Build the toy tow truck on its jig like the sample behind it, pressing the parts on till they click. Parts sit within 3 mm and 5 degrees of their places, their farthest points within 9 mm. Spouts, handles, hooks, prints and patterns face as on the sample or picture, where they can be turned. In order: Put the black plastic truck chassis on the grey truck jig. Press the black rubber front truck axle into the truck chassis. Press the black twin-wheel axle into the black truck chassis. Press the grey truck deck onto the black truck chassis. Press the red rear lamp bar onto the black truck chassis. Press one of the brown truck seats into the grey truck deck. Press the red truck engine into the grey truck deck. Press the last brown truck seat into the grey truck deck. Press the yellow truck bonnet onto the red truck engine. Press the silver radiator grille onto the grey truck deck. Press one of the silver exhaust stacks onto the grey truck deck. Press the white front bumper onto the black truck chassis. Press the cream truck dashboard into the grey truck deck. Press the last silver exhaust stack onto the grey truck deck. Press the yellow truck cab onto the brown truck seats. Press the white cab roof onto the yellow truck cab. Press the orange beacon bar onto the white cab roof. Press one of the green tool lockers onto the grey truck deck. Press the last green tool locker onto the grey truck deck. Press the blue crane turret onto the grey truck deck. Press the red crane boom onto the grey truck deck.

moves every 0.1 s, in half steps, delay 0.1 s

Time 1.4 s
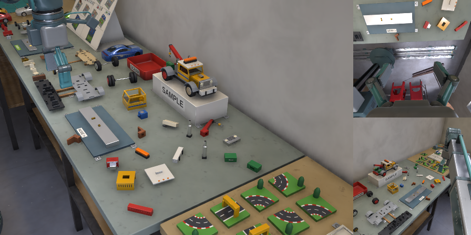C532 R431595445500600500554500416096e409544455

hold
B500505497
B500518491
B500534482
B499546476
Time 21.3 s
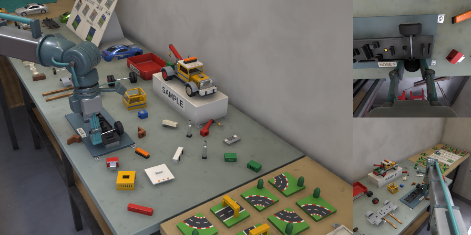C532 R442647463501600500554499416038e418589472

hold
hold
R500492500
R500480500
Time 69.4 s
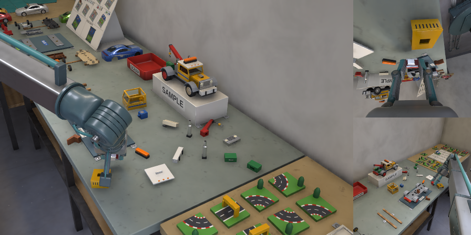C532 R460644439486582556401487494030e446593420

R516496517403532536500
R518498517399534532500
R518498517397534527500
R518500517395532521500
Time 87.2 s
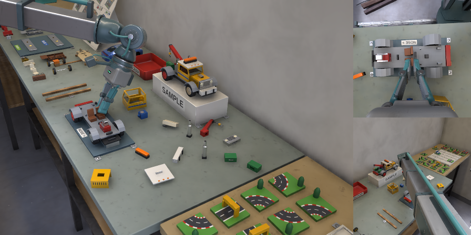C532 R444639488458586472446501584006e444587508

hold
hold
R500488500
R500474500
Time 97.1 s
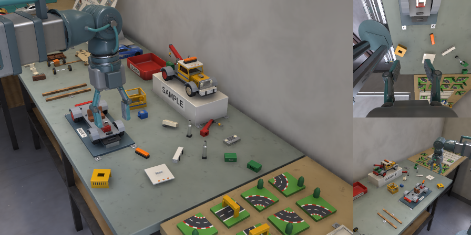C532 R462619438504599489580503560058e442561427

R530598441510392511500
R528600445509402509500
R525594452508414506500
R517572464505434503500
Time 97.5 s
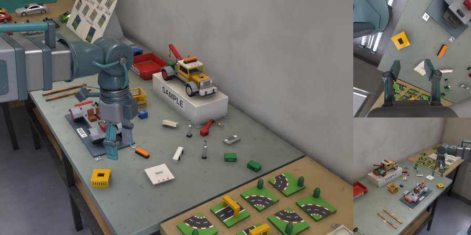C532 R467634428501600497531503595058e447573415

R512550475504454502500
R506526487
R503512495
hold
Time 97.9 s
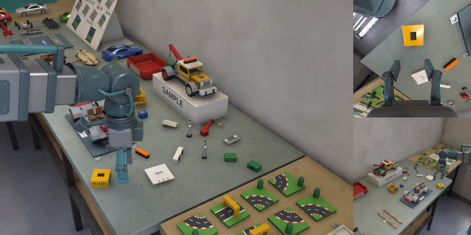C532 R469644423500600500500500600058e450581410

R500500500500498500500
R500500500
hold
hold
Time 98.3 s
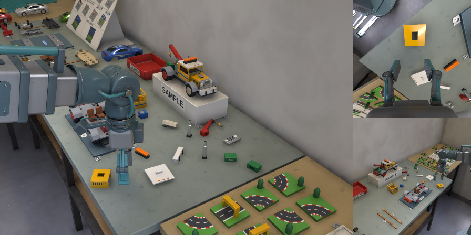C532 R470645423500600500498500600058e450582410

R487496500499500506500
R470494503499502515500
R442494506500502529500
R421498509500502538500
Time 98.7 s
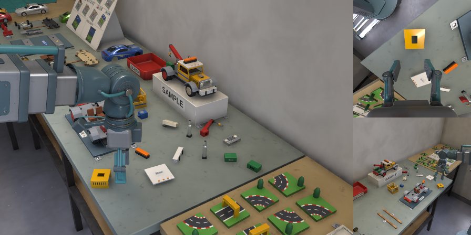C532 R467644424495600499499501600058e449581410

R423500508500500538500
R438500506501500531500
R463500503
hold
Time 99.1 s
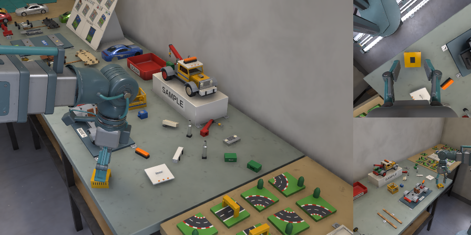C532 R455644425476597500499500600058e449582411

hold
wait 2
R500506500
R502514501
R502518501
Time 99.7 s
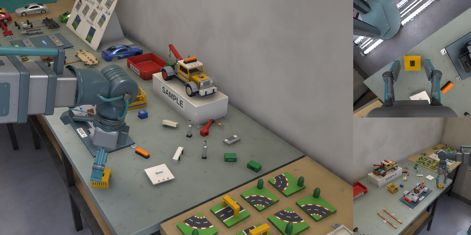C532 R454644425474597500499500600058e449583411

R502520501
R500514500
R500510500
hold
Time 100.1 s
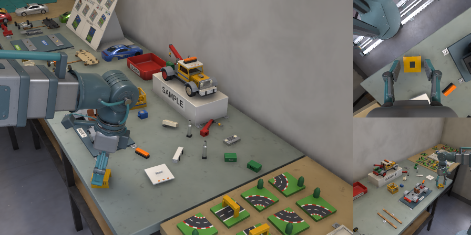C532 R454647425474597500499500600058e449585411

hold
hold
R500500500499502502460
R500500500499502502460
R500500500500500500460
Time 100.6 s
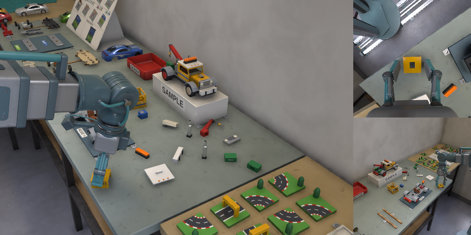C532 R454648425474597500499500600058e449586411

R500500500500500500460
R500500500500500500460
R500500500500500500490
R500500500500500500490
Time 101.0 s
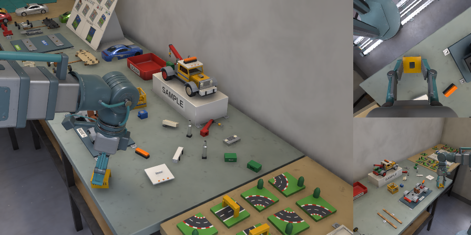C532 R454648425474596500500500600044e449586411

R500500500500500500490
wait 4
R499486502
R499470506500502500500
R498438523501514498500
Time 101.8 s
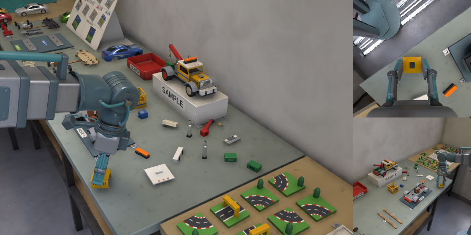C532 R454647425473596500500500600043e449586411

R496414547499530497500
R491402584500556496500
R488408618498578495500
R485434645499596497500
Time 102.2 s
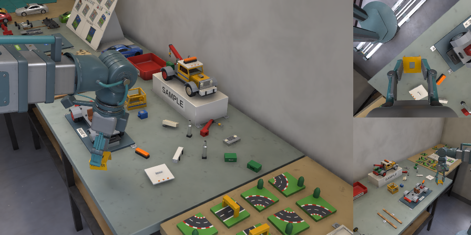C532 R453635432475597503514500599043e448576415

R485460659503604499500
R485484650505598503500
R488494629506586505500
R491500593505562504500
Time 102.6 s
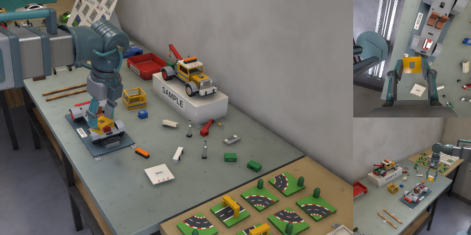C532 R451626456482597515565500576043e444568430

R495504557503540504500
R497518530
R499532511502508501500
R499540502
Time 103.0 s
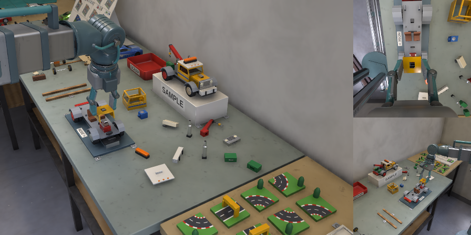C532 R450627469485597522584500555043e442569437

R500538500
R500526500
hold
hold
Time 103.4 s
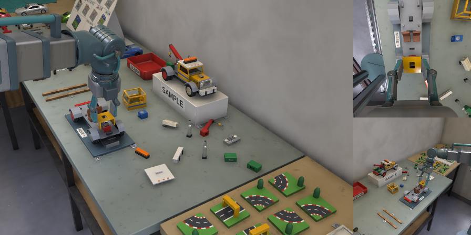C532 R450633469485596522584500554043e442575437

hold
hold
R498502499
R498506499
R500510500
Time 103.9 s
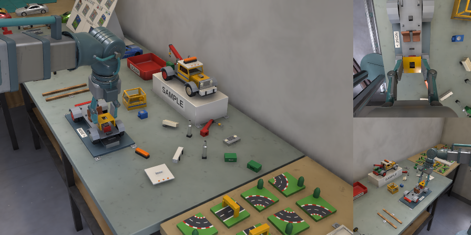C532 R449634469485596522584500554043e442575438

R500512500
R500512500
R500512500
R500512500498500499500
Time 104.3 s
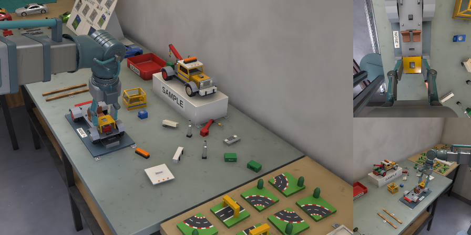C532 R449636469486596523584500554043e442576438

R500500500500500500500
R500492500500500500500
hold
hold
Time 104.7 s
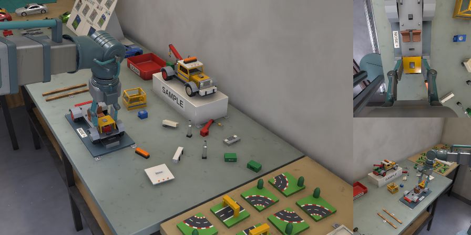C532 R449636469486596522584500554043e442577438

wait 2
R500500500
R500502500498500499500
R500504500
hold
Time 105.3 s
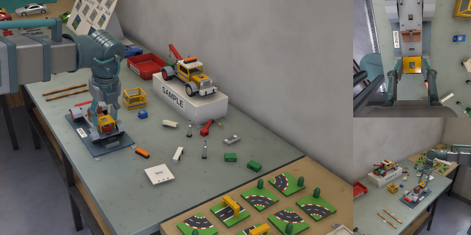C532 R449636469486597522584500554043e442576438

R503502499
R502500501
hold
R499500502
R497500501
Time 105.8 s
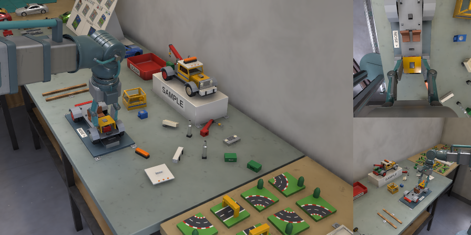C532 R450636469486597522584500554043e442577438

hold
R496500498
R499500497
R500500496
hold
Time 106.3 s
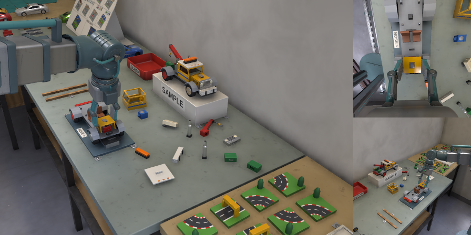C532 R449636469486597522584500554043e441577438

R503500495
hold
hold
R501506498498500499500
R500512500
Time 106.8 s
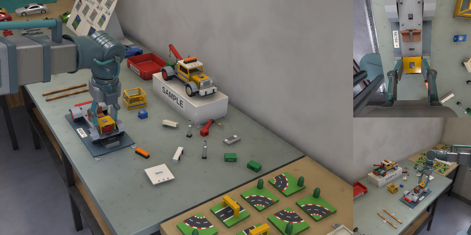C532 R449636469486596522584500554043e442577438

R500518500
R500520500
R499522497
R501528498
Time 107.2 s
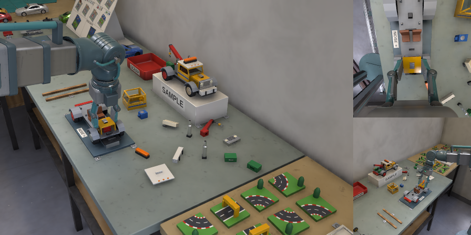C532 R449638469486597522584500554043e442578438

hold
R501528498
hold
hold
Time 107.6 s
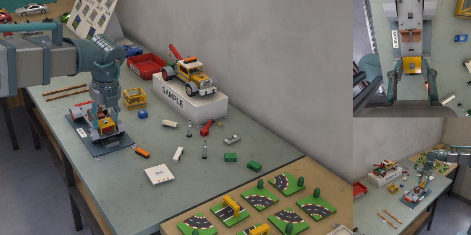C532 R449638469486596523584499554044e442579438

R500512500498500499500
R500502500498500499510
R500500500498500499505
hold
hold
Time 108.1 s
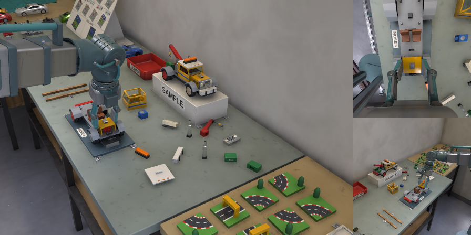C532 R450638469486596523584500554044e441579438

R500498500
R500488500
R501476498
R512462499498500499500
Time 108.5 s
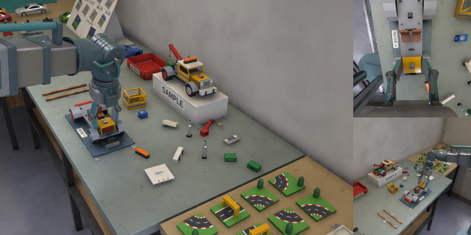C532 R450638469486597522584499554049e441578438

R526456501495500496512
R555464501489498490500
R582478503482498487500
R615490504475498482500
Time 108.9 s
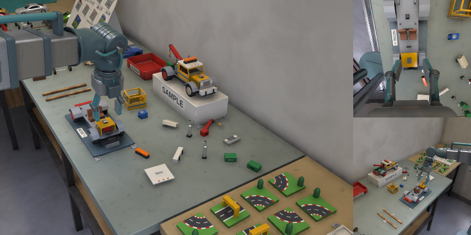C532 R453631469488597520584499554056e444572439

R640498504470498479500
R653500504467496476500
R657500505465496475500
R658500503465496475500
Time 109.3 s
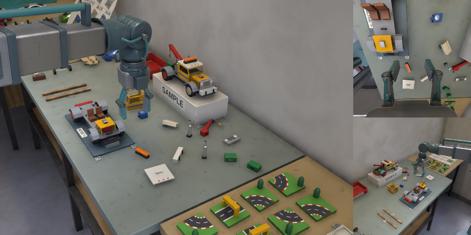C532 R474630470499600504583498556061e458571449

R658500503465496475500
R658506503465496475500
R658514503465496475500
R658534503465496477500
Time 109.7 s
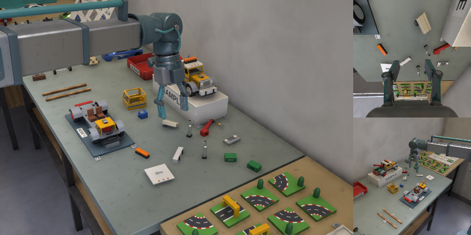C532 R501630470513598485581498558061e476572461

R656554503465496477500
R642572503468496478500
R623580502472496480500
R591568503478498485500
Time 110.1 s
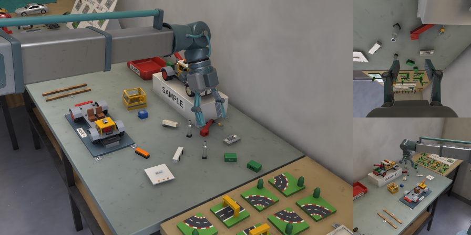C532 R527637471526591466580500560061e494582473

R562552500485498489500
R533528500
hold
hold
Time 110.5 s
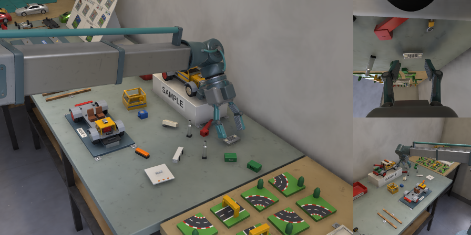C532 R539647471532585458579500561061e503594478

hold
R499508502502500501500
R499516502
R499522502
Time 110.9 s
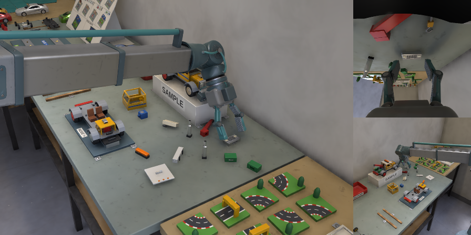C532 R540648471533585458579500561061e503595478

R499522502
R499516502
R500510500
hold
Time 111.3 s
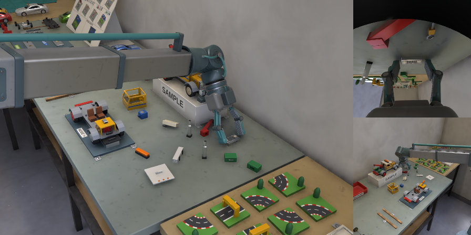C532 R540651471533585458579500561061e503597479

R500502500500500500460
R500502500500500500460
R500502500500500500460
R498502499500500500460
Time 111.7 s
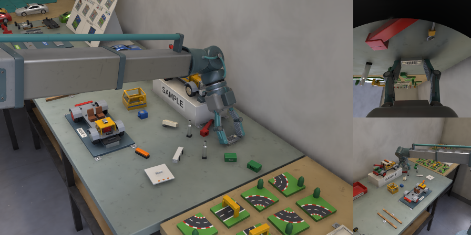C532 R540652471533585458579500561050e503598479

R498500499500500500490
R500500500500500500490
R500500500500500500490
hold
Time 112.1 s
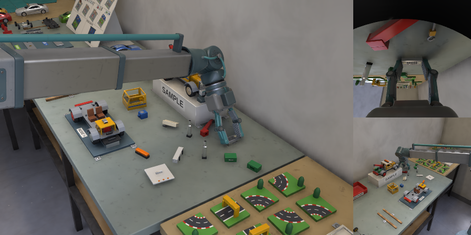C532 R539652471533585458579500561047e503598478

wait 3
R500490500
R496476498502500501500
R483448499508502506500
R465426495515502509500
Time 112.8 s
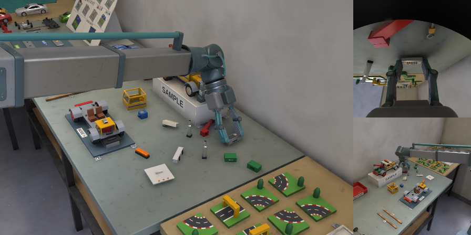C532 R539650471532585459579500561047e503597478

R435418492529502518500
R405428486542502529500
R376450481555502537500
R359472480562502542500
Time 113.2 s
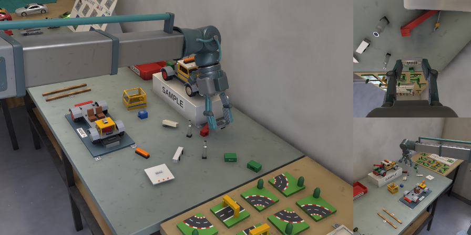C532 R528637470521594474580498560047e498582470

R348490479567502545500
R346498480568502548500
R344500480570504548500
R345502478569504550500
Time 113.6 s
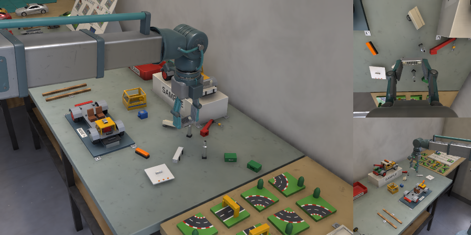C532 R503635466496599511581497558047e487575448

R343504477569504550500
R344504480569502550500
R350504480566502549500
R360504483562502547500
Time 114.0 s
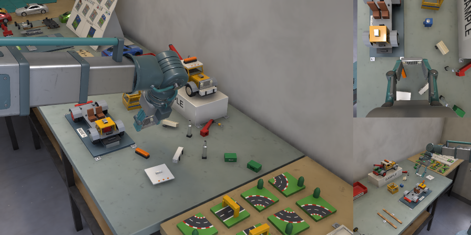C532 R477636463471583548583498555047e475582424

R383504485553502538500
R410506489541502530500
R443506493525500518500
R469510496513500510500
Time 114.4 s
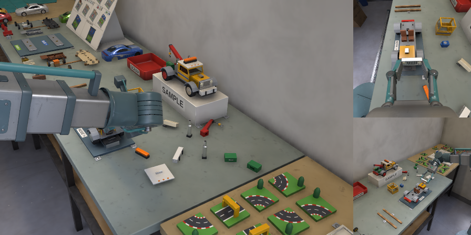C532 R458636460456558569584499554047e463594410

R488516497
R496520498
R500516500
R500510500
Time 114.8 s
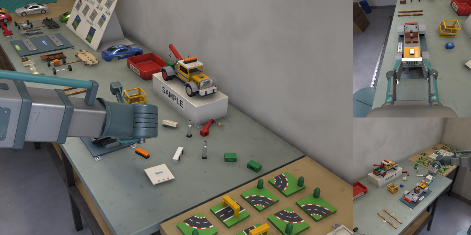C532 R455639460455554571584500554047e461599407

hold
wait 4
R499502502
R498502504
R498504504
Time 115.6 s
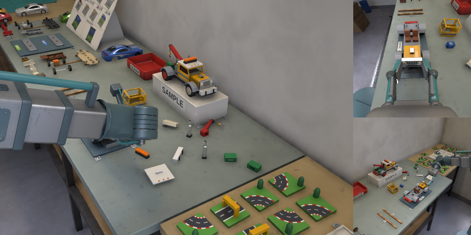C532 R455639460455554571584500554047e461600408

R498504504
R499506502
R500508500
R500510500
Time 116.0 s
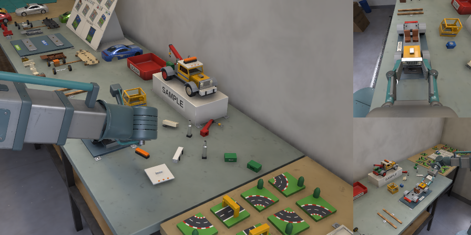C532 R455640460455554571584500554047e461600408

R500512500
R500510500
R500508500
hold
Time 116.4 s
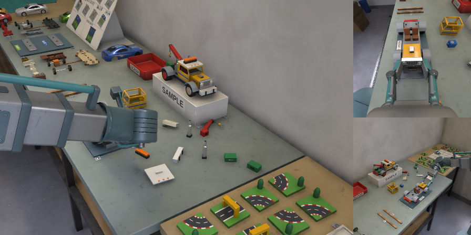C532 R455642460455554571584500554047e461602408

hold
R500508500
R500514500
R500518500
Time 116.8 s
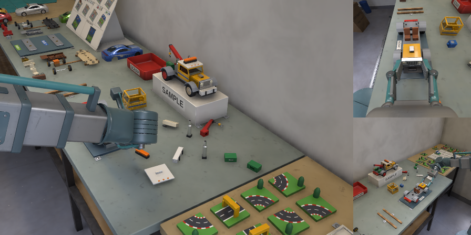C532 R455642460455553571584500554047e461602408

R498522499
hold
hold
hold
